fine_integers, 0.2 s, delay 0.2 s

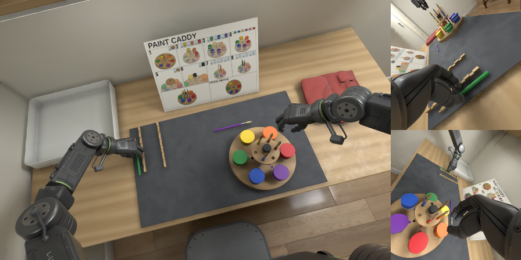R 427 -271 211, 0 0 -100, 50 87 0, 19, tips 12 23 104, 20 55 105, 5 55 106, -8 34 55, -18 33 50. L 531 259 34, 0 0 -100, 0 100 0, 14, tips 12 -26 104, 19 -52 105, 5 -53 105, -8 -34 56, -18 -33 50. Base. Camera 195 10 894, 40 0 -91, -22 -97 -9
42711,-27098,21124,8143,30312,21,1876,1231,2338,10423,1987,5469,10527,485,5480,10556,-838,3419,5550,-1800,3258,4982,53125,25877,3399,27,-31413,44,1378,1231,-2603,10420,1948,-5195,10480,516,-5287,10529,-834,-3354,5585,-1789,-3299,5020,0,0,0

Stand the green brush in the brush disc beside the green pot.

42678,-27079,21138,8143,30313,20,1865,1229,2350,10423,1950,5503,10558,486,5473,10559,-845,3397,5481,-1777,3259,4983,53167,25813,2350,153,-31411,35,1351,1235,-2597,10420,1947,-5201,10479,523,-5276,10505,-835,-3352,5590,-1765,-3303,5029,4,-13,-2
